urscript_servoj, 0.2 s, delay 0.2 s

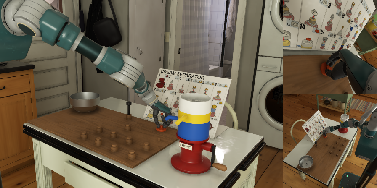R joints 47 42 -73 67 24 -58 87, 619 -329 806, 0 0 -100, 75 -67 0, 13, tips 15 32 124, 24 61 126, 6 60 125, -10 40 66, -22 39 60. Torso joints 816. Camera -517 -962 1329, 80 53 -27, 56 -83 2
servoj([0.8221, 0.7251, -1.2703, 1.1630, 0.4253, -1.0126, 1.5171])
rq_move(220)
set_thumb([0.015, 0.032, 0.124])
set_index([0.024, 0.061, 0.126])
set_middle([0.006, 0.060, 0.125])
set_ring([-0.010, 0.040, 0.066])
set_little([-0.022, 0.039, 0.060])
set_torso([0.816])

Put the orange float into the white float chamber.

servoj([0.8203, 0.7224, -1.2719, 1.1592, 0.4271, -1.0105, 1.5155])
rq_move(244)
set_thumb([0.016, 0.040, 0.122])
set_index([0.023, 0.056, 0.124])
set_middle([0.006, 0.056, 0.123])
set_ring([-0.010, 0.040, 0.064])
set_little([-0.021, 0.039, 0.058])
